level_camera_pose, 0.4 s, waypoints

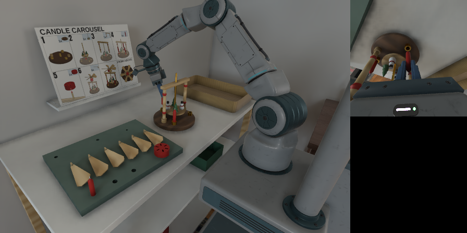R -46 383 939, 34 94 4, -10 0 100, 12. Base. Camera 504, 2 48 88, 100 -4 0
R489596485534594504490500600012 B500500500

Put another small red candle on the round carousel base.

R489599485534594504490499599000
